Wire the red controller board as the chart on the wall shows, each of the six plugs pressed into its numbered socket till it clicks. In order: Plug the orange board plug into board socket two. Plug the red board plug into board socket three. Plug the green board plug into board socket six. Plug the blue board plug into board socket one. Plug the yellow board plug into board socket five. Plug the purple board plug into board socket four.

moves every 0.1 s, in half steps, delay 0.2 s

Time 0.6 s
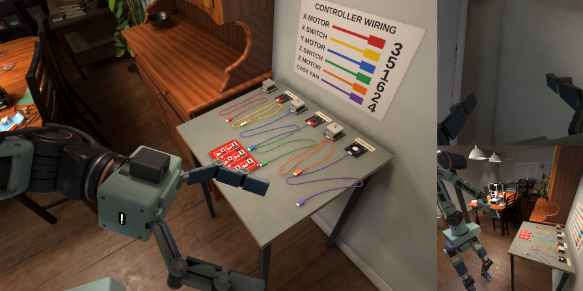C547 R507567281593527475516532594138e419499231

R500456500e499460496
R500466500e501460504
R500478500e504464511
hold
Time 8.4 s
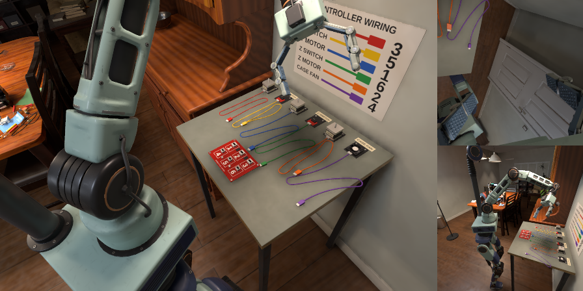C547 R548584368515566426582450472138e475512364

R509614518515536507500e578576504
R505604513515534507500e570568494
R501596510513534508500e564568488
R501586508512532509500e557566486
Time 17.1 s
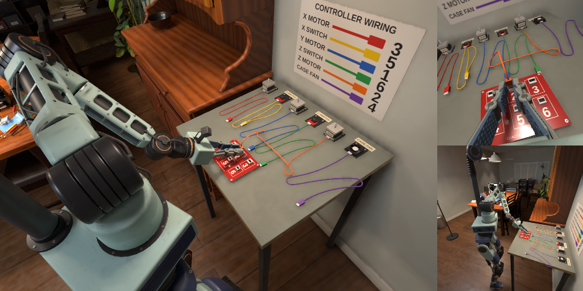C547 R496658393574555539547501411014e387553374

R500506500
hold
R500504500
hold
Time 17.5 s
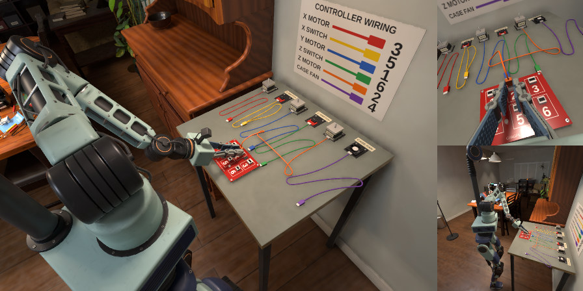C547 R495659393574554540547501412014e387555374

hold
R500506500
R500510500
R500512500
R501514502
R501516502
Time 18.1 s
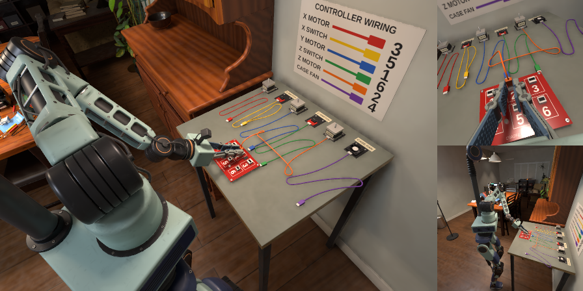C547 R495660393574554540547501412014e386556374

R501518502
hold
hold
R500504500
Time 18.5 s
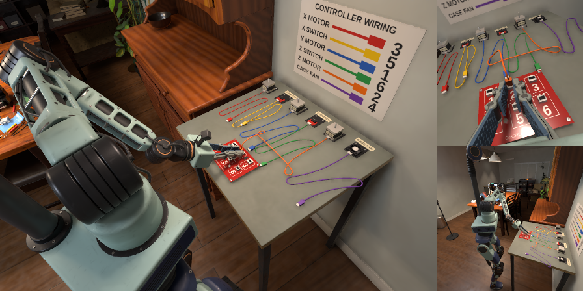C547 R495661393574554540547501411014e386557375

R500500500497500503510
R500498500499500503507
hold
hold
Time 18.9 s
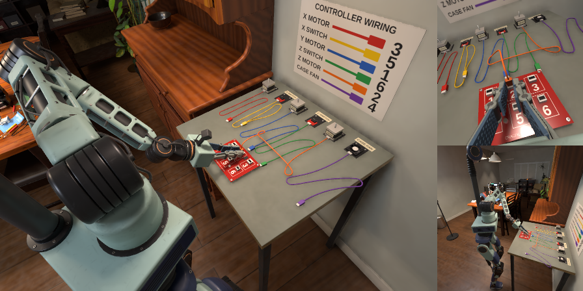C547 R495661393574555540547501412017e386557375

hold
hold
R492490496495498504500
R485480495490496508500
R487472505484494514500
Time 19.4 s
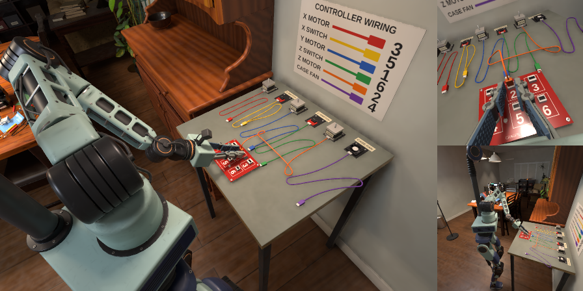C547 R495660393574555540547501412021e387556375

R490470514477490519500
R497464514474488522500
R501460508475488524500
R503460503475488524500
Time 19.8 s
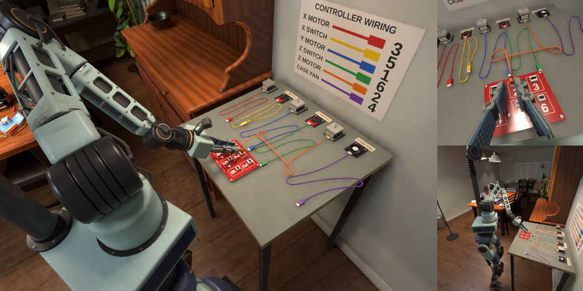C547 R493655394566566536551496414021e395537374

R504462501473488525500
R506466500473486525500
R510470503474486522500
R509472507474488522500
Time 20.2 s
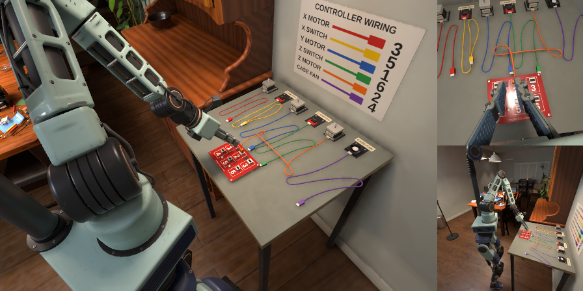C547 R493647395552581528559489420021e417511366

R508476512474488522500
R512476517473488525500
R513480519473488525500
R511484524475486524500
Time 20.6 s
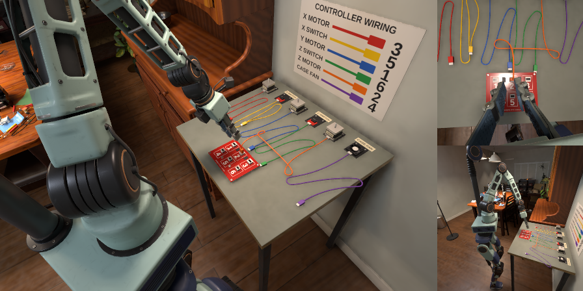C547 R496639396533593512570484431021e439499356

R509490524475486524500
R509494524473488525500
R511496526475488524500
R511498524475488524500
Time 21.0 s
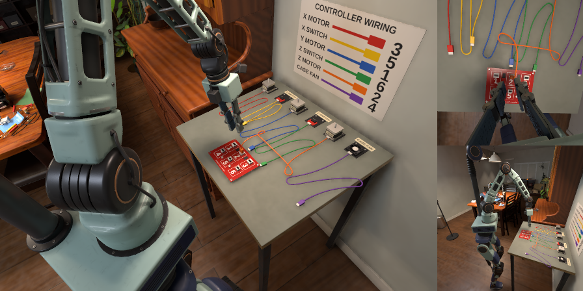C547 R499635401516599495580484442021e454500357

R508498523475488524500
R508502523472488523500
R507504519474488522500
R505508515474488522500
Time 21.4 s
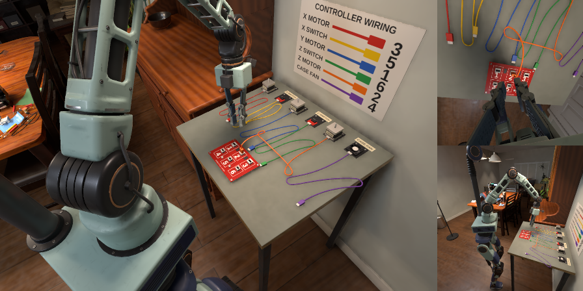C547 R502634406500597476587488452021e464510367

R505510513474488522500
R503512509476488521500
R501514504479490518500
R499520496485494512500
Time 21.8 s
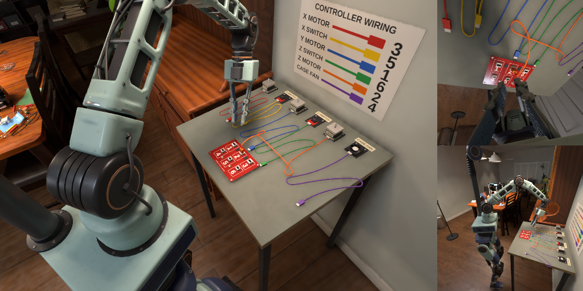C547 R503636409487589456593495463021e473527378

R497524491491496505500
R497514492
hold
R500500500
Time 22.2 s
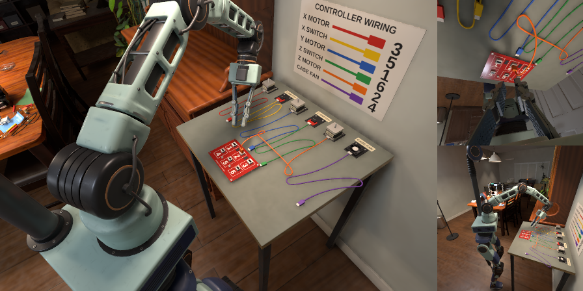C547 R503640409482581444595500468021e477539383

hold
hold
B500501499
B500504497
B501507494
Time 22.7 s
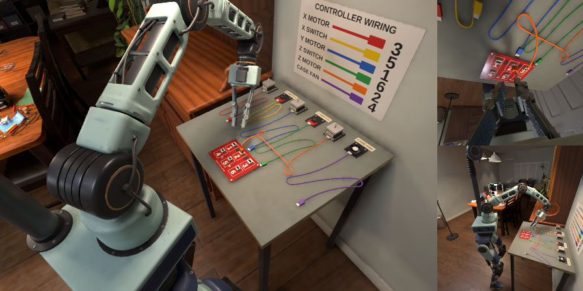C547 R503640409482581444595500469021e476539383

B502511492
B502514489
B502516487
B503519485
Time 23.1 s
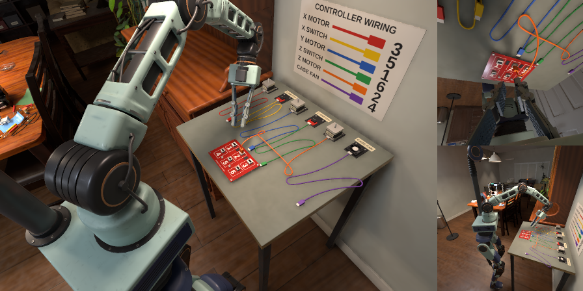C547 R502640410481581445594500467021e476539384

B503521484
B504524482
B504526480
B505528478
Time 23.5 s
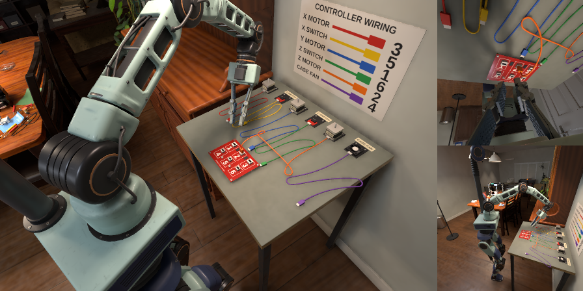C547 R501640413478581446593500462021e473539388

B505530477
B505532475
B506534474
B506536472
